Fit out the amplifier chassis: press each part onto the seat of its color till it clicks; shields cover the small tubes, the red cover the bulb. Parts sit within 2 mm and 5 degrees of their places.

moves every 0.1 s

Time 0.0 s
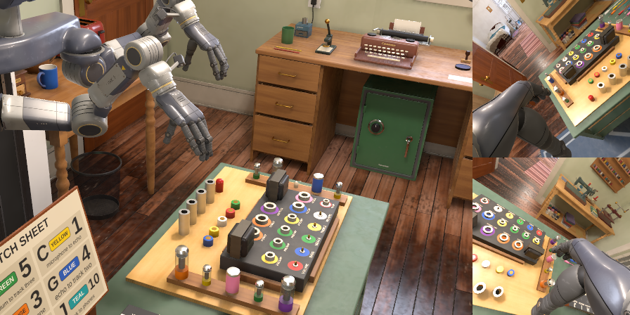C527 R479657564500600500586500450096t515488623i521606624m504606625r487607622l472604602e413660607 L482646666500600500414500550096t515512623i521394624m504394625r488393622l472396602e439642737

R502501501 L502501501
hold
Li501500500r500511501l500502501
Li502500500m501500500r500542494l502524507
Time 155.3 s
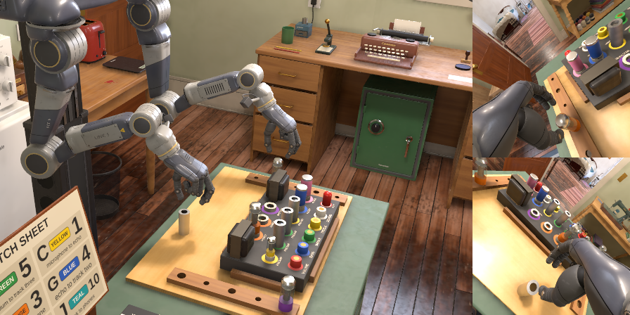C527 R480700576500600500599500485042t515518624i524575625m507575626r490540566l479539559e392681584 L542697645500600500407500537045t515483624i524423625m506423625r490460566l478461560e459683674

R486521504500496500500
R494515502
R499510500
hold
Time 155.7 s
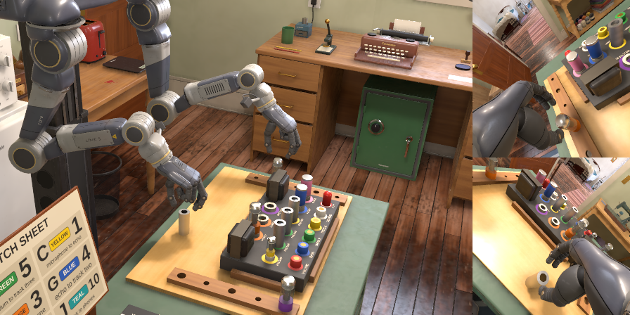C527 R477705577500600500599500488042t515518624i524575625m507575626r490540566l479539560e384679586 L543697645500600500407500537045t515483624i524423625m506423625r490460566l478461560e459683674

hold
hold
R501506499
R500511499
R500517499
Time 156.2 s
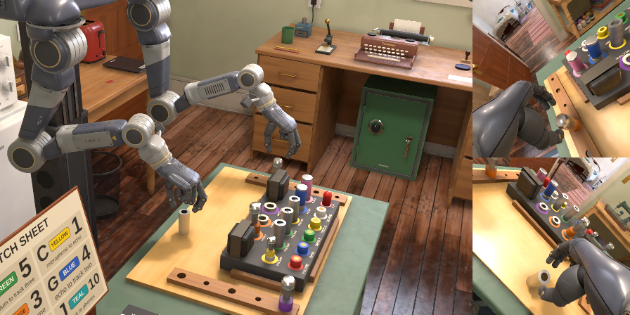C527 R477707577500600500599500488042t515518624i524575625m507575626r490540566l479539560e383678587 L542697645500600500407500537045t515483624i524423625m506423625r490460566l478461560e459683674

R501521499t500504500i500496500m500495500
R501518500t500505500i500495500
R501513500t500505500i500495500m500494500
R501508499t500504500i500495500m500494500
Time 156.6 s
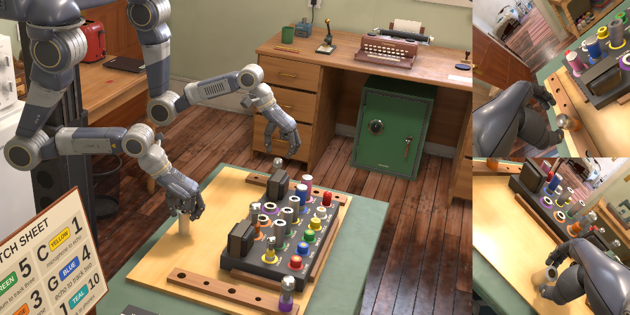C527 R477713577500600500599500488032t515523624i524571625m507570626r490540566l479539560e381678587 L542697645500600500407500537045t515483624i524423625m506423625r490460566l478461560e459683674

R501505499t500504500i500495500m500494500
Rt500504500i500495500m500494500
R502502499t500505500i500495500m500494500
R502495499t499500500i500495500m500499500
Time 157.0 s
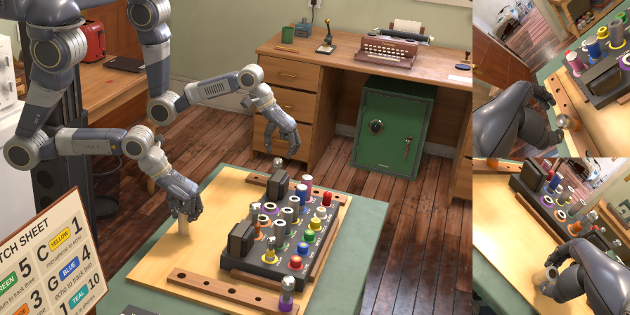C527 R477714577500600500599500488024t515525625i524565626m507564626r490540566l479539560e380677587 L542697645500600500407500537045t515483624i524423625m506423625r490460566l478461560e459683674

R503486498t500502500i500499500m500498499
R508472495t500508498i500498499m499495498r500500499l500500499
R515462490t501515496i499496498m499493497r500500497l500500498
R524462484t502517495i499493498m499492497l501500497
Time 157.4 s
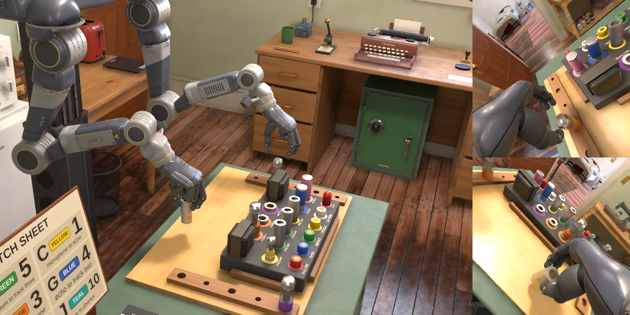C527 R479704576501600500599499488023t515526625i524564625m506564626r490540566l479539559e388680585 L542697645500600500407500537045t515483624i524423625m506423625r490460566l478461560e459683674

R531466479500499501500r500500497
R536472475m500491497r500500497l501501497
R539476474r500500497
R540480473t500514497r500500497l500500498
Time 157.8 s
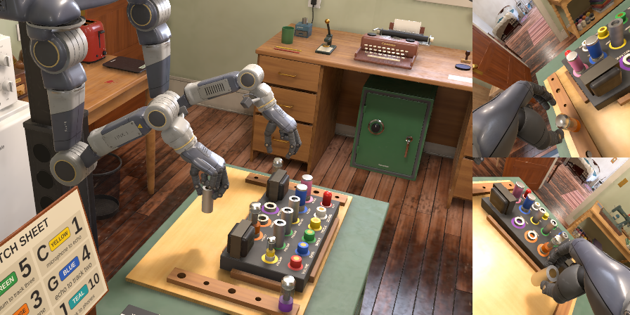C527 R495687565500600500599500489021t516527624i524564626m506563626r490540561l479540555e414683579 L543697645500600500407500537045t515483624i524423625m506423625r490460566l478461560e459683674

R542484472r500500497l500500498
R543488470
R544491470t501515496r500501497l500501498
R545495469
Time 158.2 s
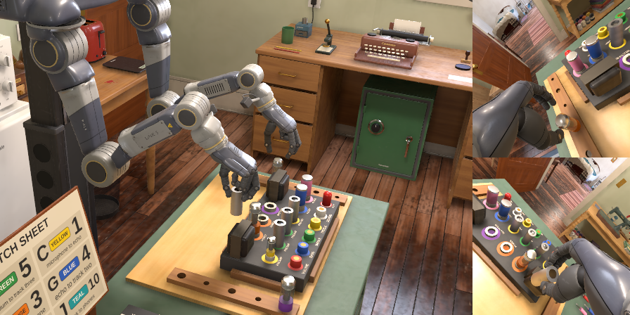C527 R510681553499600500599501489021t515527625i524563625m506563626r491540559l479540553e435678571 L542697645500600500407500537045t515483624i524423625m506423625r490460566l478461560e458683674

R545500470
R540506473r499501499l500501499
R533511478
R522513486
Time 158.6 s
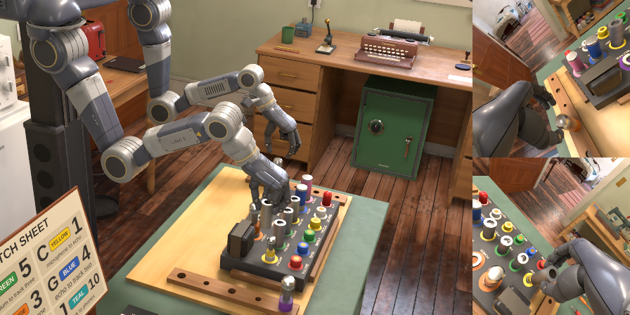C527 R529682540499600501599501489021t515527625i524563625m506563626r490542557l479541551e448671565 L543697645500600500407500537045t515483624i524423625m506423625r490460566l478461560e458683674

R512513493r500502499
R505509497
hold
hold
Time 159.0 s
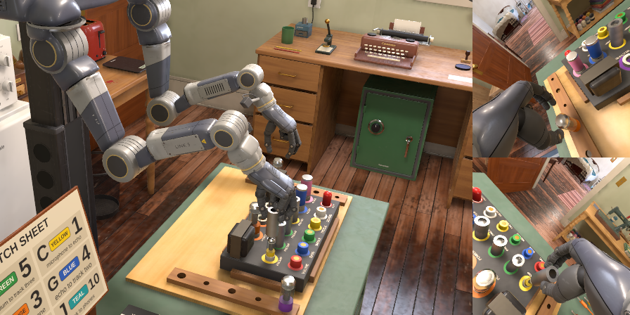C527 R531685539500600500599500489021t515527625i524563625m506563626r490543556l478541551e448671565 L542697645500600500407500537045t515483624i524423625m506423625r490460566l478461560e458683674

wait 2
R503502498
hold
R504501498
hold
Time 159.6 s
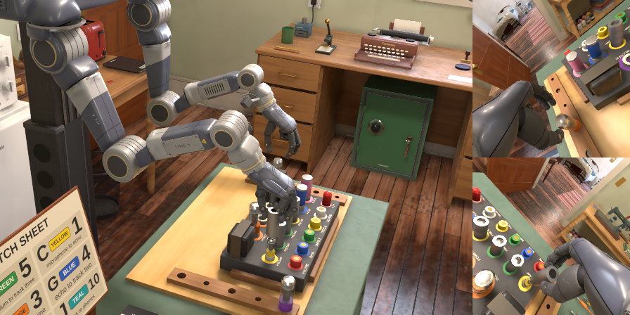C527 R532685538500600500599500489021t515527625i524563625m506563626r490543556l478541551e448670565 L542697645500600500407500537045t515483624i524423625m506423625r490460566l478461560e458683674

R503502499
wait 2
R503505499
R503508498
R503510498
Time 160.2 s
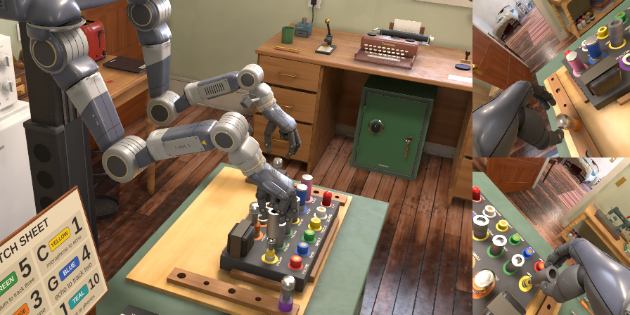C527 R532686538500600500599500489021t515527625i524563625m506563626r490543556l478541551e448671565 L542697645500600500407500537045t515483624i524423625m506423625r490460566l478461560e458683674

R503513498
R503516499
R503517499
R503519499
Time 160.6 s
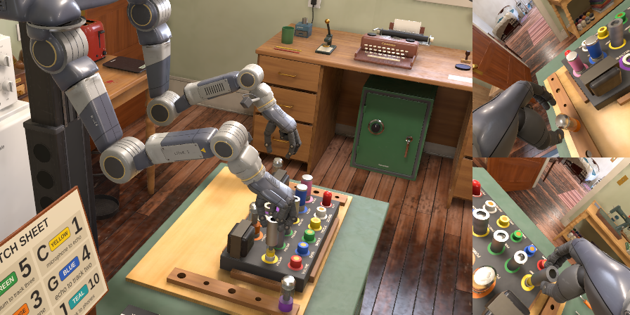C527 R532692538500600500599500489021t515527625i524563625m506563626r490543556l478541551e446672565 L542697645500600500407500537045t515483624i524423625m506423625r490460566l478461560e458683674

R502521499
R503520499
R503518499
R503517499
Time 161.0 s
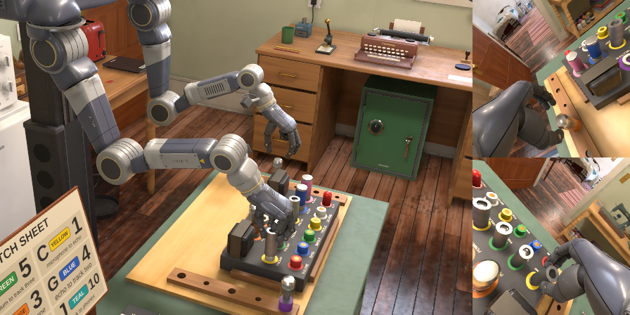C527 R532700538500600500599500489021t515527625i524563625m506563626r490543556l478541551e444673566 L542697645500600500407500537045t515483624i524423625m506423625r490460566l478461560e458683674

R503514499
R503509499
hold
hold
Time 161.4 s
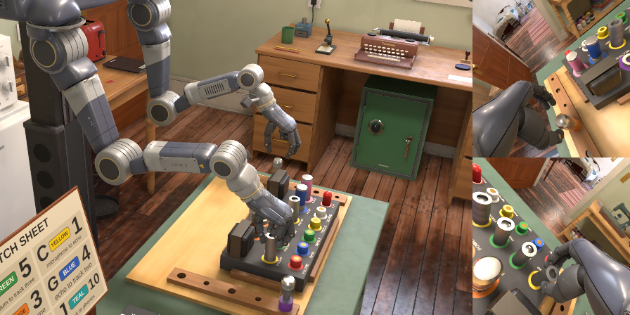C527 R532702538500600500599500489021t515527625i524563625m506563626r490543556l478541551e443674567 L542697645500600500407500537045t515483624i524423625m506423625r490460566l478461560e458683674

R502503498t500508498i499496499m500496498
Rt500499500i500499500m500499500
R503502498t500499500i500502500m500501500
R503500499t500498500i500503500m500503500
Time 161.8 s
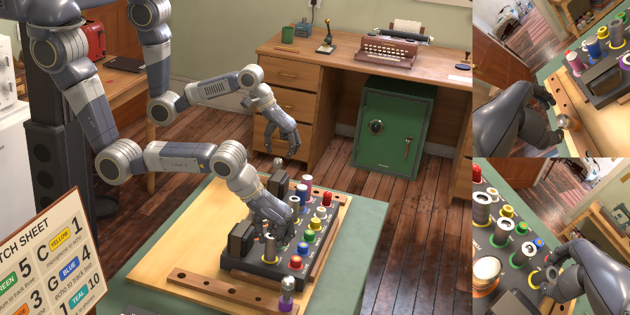C527 R532702538500600500599500489024t515525625i524564626m506564626r490543556l478541551e443674567 L543697645500600500407500537045t515483624i524423625m506423625r490460566l478461560e458683674

R502494499t500497500i500504500m500504500
R502487499t500495500i500506500m500508500r500499502l500499502
R502486499t500498500m500505500r500496503l501497503
R502488499t500507500i500494500m500493499r500497510l501498508
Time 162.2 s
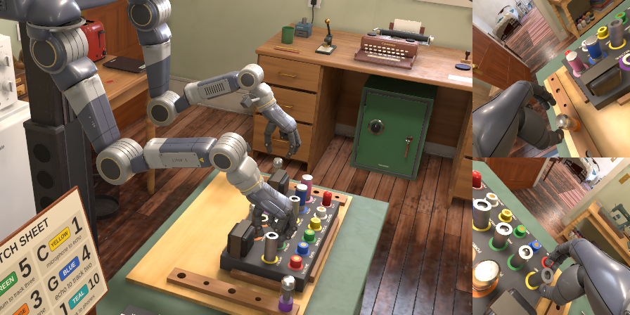C527 R531697538500600500599500489034t515521625i524570626m506571626r490542558l478540553e444673566 L542697645500600500407500537045t515483624i524423625m506423625r490460566l478461560e458683674

R502495499t500515500i500487500m500486499
R501501499t500514500i500487500
Rt500507498i499496499m500497499r500501501
R502504499t502521492i498489496m500490495r500501498l500501498
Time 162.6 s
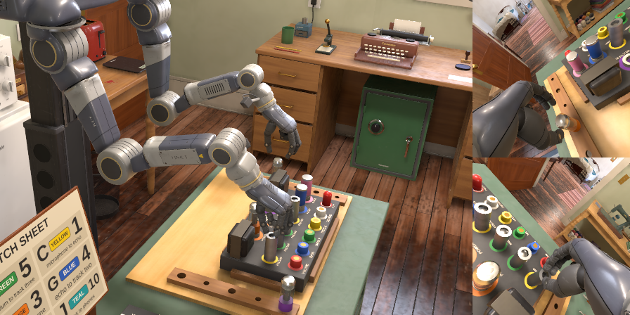C527 R531695538500600500599500489007t515535624i524558626m506558625r490540566l479539559e444673566 L542697645500600500407500537045t515483624i524423625m506423625r490460566l478461560e458683674

Rt500505498i499496499m500498499r499500500l500501500
R503505499t501514495i499491497m499493497r500500499l500500499
R502509499t502514494i498491496m499494497r500500497l500500498
R501513500t501506498i499496498m500497499l501500497
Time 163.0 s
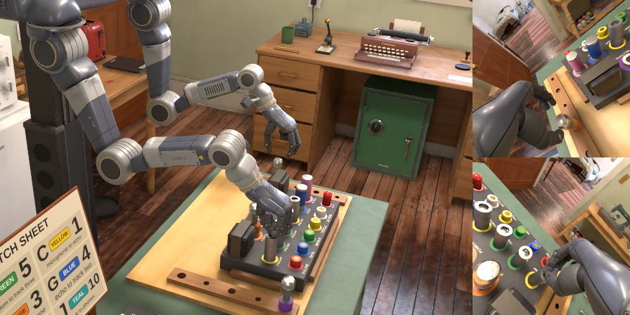C527 R531697539500600500599500489000t515545621i523552623m505552622r490540564l479539558e444673566 L542697645500600500407500537045t515483624i524423625m506423625r490460566l478461560e458683674

R500515500t500496502i500501501m501502502r500500497
R499519499t500494502i500503501m501504502r500500497l501501498
R498522499i501504502m500503502l500500498
R498525499t500492503i501507503m500505503r500500505l500499504
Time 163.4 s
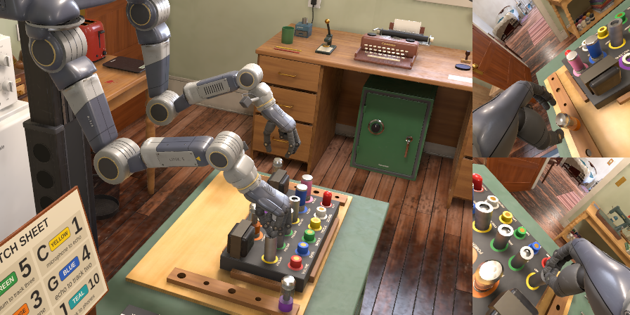C527 R531697539503600500599497489000t515543621i523551623m506553622r490541560l479540555e443674567 L542697645500600500407500537045t515483624i524423625m506423625r490460566l478461560e458682674

R498525498t500496501i501505502m500503502
Rt501503500i500502501m500500501r500500502l500500502
Rt502509497i500498500m500497499r500500497l500500498
Rt502510497i499498500m500496499r500500497l501500497
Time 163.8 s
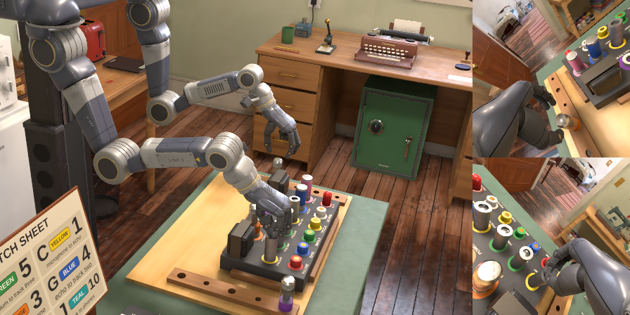C527 R531697539503600500599497489000t514544622i523551623m506552623r490540564l479539558e442674567 L542697645500600500407500537045t515483624i524423625m506423625r490460566l478461560e459682674

R497523499t502509497m500497499r500500497l501501498 L503503498
R498516499t501493503i501506503m501506503r500501503l500500502 L502507498
R500508498t501488502i502513503m501511503l500500502 L501513498t500495500i500504500m500504500
R503500495500501503500t501486502i502516503m500511502 L501521498i500505500m500505500
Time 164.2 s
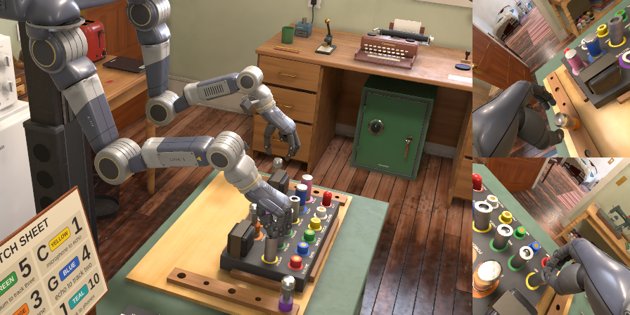C527 R531697539501600500599499489000t514544622i523553623m506555624r490541564l479539558e443674566 L542700645500600500407500537043t515482624i524424625m506424625r490460566l478461560e457683675

R505493490500502502500t501486503m500508502r500500502l500500502 L501525499t500495500i500505500
R509490476500505501500t500484501i500517501m500511501r500499501 L501521500t500495500i500505500m500505500
R512492461500509500500t500484500i499514499m500515500 L501514500t500496500i500505500m500505500
R515497451500510500500i499508500 L501509499t500496500i500505500
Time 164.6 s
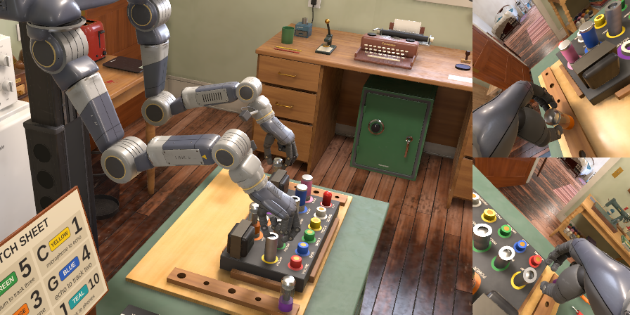C527 R533693531500600500599500483028t515526624i524572626m506567626r490540566l479539559e448670563 L542707645500600500407500537032t515477625i524430625m506430625r490460566l478461560e454683676

R517502447500511500500i500502500m500507500 L502506499t500495500i500505500m500505500
R516508451500510500500t500498500 L502505499t500500499i500501500m501505500
R514512459499508499500 L502503500t501495498i500502499m500501499
R511513473499506499500 L501497500t501489497i499504498m500503498r500500497l501499498
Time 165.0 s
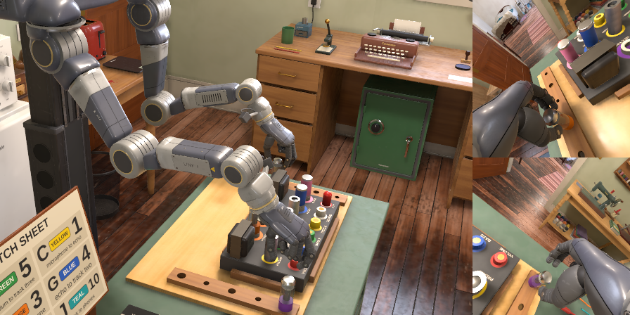C527 R538695508500600500594500467045t515517624i524577626m506577626r490540566l479539560e455661554 L542708645500600500407500537028t515476624i524433626m506434625r490460566l478461560e454683676

R508513486500504500500 L501487500t501486497i499506498
R505509494 L501471497500501500500t501490498i499505499r500500497l501499497
R504505497499501500500 L501459494m500504499r500500497
L500456485500502500500t501490498i499506499r500500497l500500498
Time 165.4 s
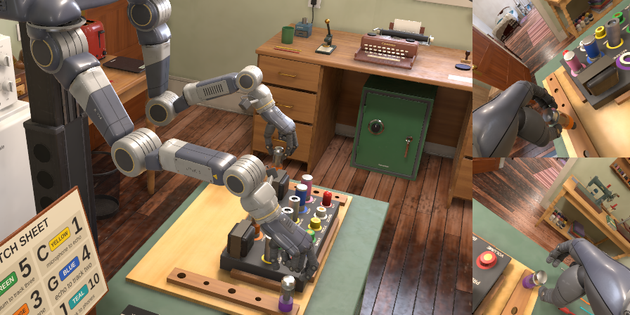C527 R539697505500600500593500463045t515517624i524577626m506577626r490540566l479539560e456660553 L542696644500600500407500538026t515474624i524433625m506433625r490460562l479460557e459683674

L498458475500503500500t501488497m500505498r500500497l500500498
L495466465t501487497i499507498m500506498r500500497l500500498
L494474458500502501500l500499498
L493483453r500499497l500499498
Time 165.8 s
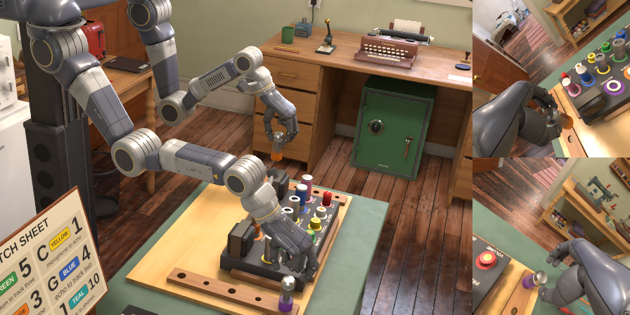C527 R539698505500600500593500463045t515517624i524577626m506577626r490540566l479539560e456660553 L539681632500600500409500540025t515474624i524433625m506433625r490460559l479460554e469680668

L493491450500502500500l500499498
L492498449500503500500
R504502498 L492503449500503500500r499499499l500499498
L493508448499502500500
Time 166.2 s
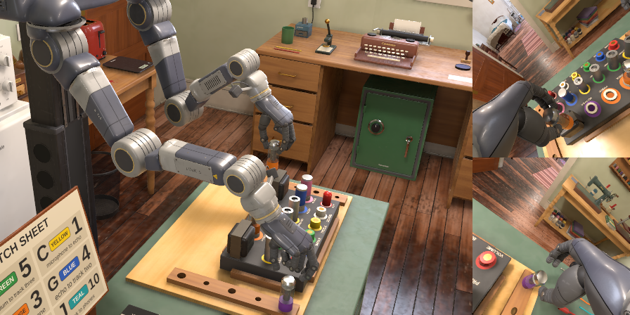C527 R539698505500600500593500463045t515517624i524577626m506577626r490540566l479539560e456660553 L534677607500600501410500544025t515474624i524434625m506433625r490459557l478459552e474676661

L493512448499502500500
L493517451500503500500r500499499
L493521454
L495525462499502500500
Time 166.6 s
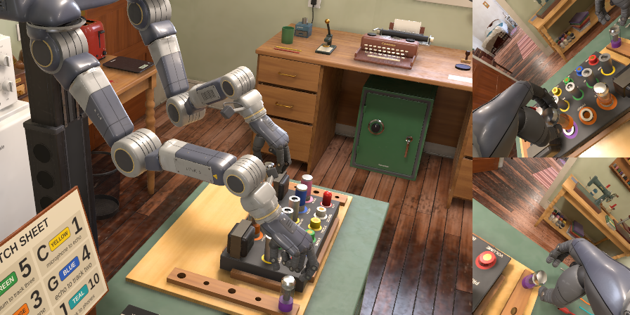C527 R539698505500600500593500463045t515517624i524577626m506577626r490540566l479539560e456660553 L530684586500600501412499547025t515474624i524434625m506433625r490458556l478458551e476673653

L497526472
L499523485
L501516495500501499500
L502510499
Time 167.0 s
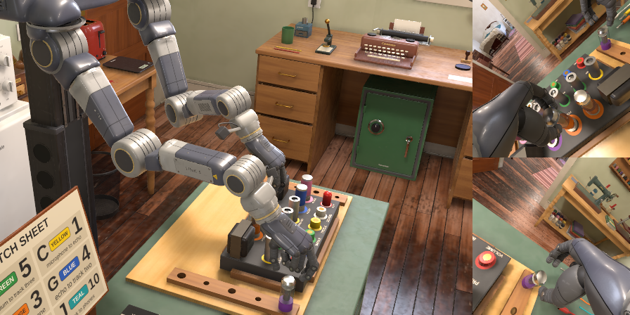C527 R539698505500600500593500463045t515517624i524577626m506577626r490540566l479539560e456660553 L528692578500600500413500549025t515474624i524434625m506433625r490457556l478458551e475673652

hold
hold
hold
L503503500
L503505500
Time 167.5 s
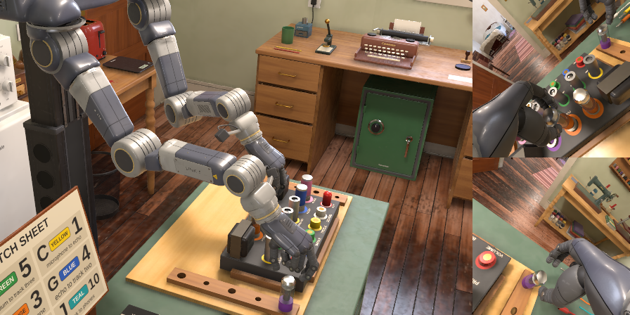C527 R539698505500600500593500463045t515517624i524577626m506577626r490540566l479539560e456660553 L528694578500600500413500549025t515474624i524434625m506433625r490457556l478458551e474674652

L502509500
L502512499
L502511499
L502508499
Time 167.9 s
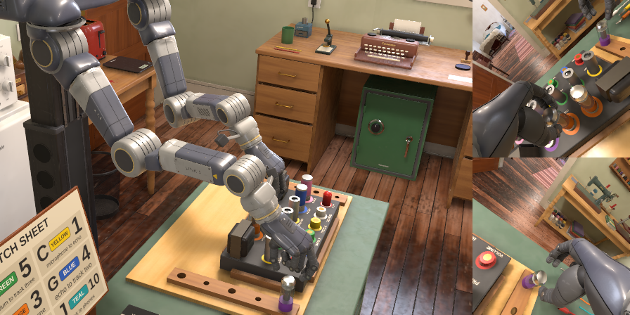C527 R539698505500600500593500463045t515517624i524577626m506577626r490540566l479539560e456660553 L528697578500600500413500549025t515474624i524434625m506433625r490457556l478458551e474674653

hold
hold
L502507500t501483496i499509498m500508497
L501510500t503470489i498515495m499514494r500500501l501501501
L501513501t504462483i497520493m499518492
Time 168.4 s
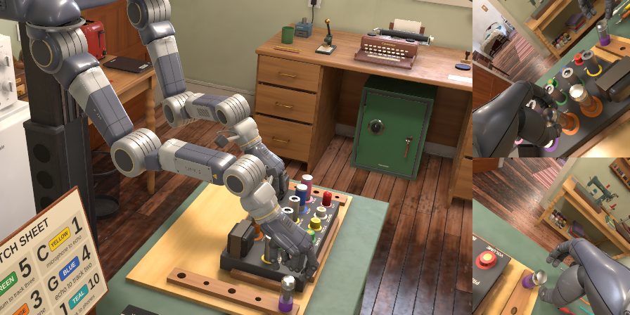C527 R539697505500600500593500463045t515517624i524577626m506577626r490540566l479539560e456660553 L528697578501600500413501549025t515473624i524434625m506434624r490457556l478458551e473675654

L501516502t505462483
L501519503i497520493m500518492r500499499
L501520503t505462483m500518493l500499499
L501520503
